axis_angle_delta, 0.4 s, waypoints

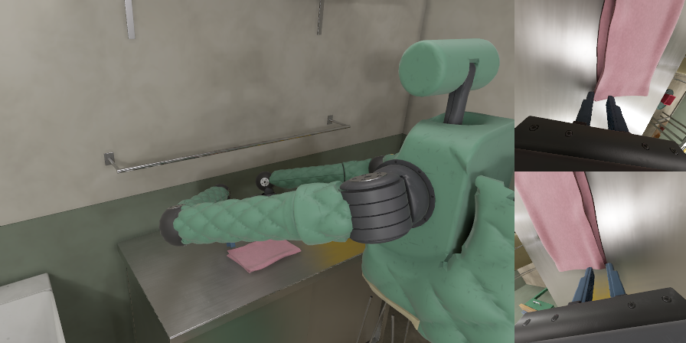R 793 -136 43, -42 5 -91, 90 -11 -42, 23. L 806 95 43, -42 5 -91, -90 11 42, 23. Base. Camera -270 881 948, 70 -60 -40, -64 -77 3

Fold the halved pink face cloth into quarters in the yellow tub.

right position: 0.1 0.0 3.3; rotation: 0.14 -0.57 0.81 12.2; gripper: 3.2
left position: -0.8 -0.6 3.3; rotation: 0.06 -0.59 0.81 12.3; gripper: 3.2
base: 0.0 0.0 0.0
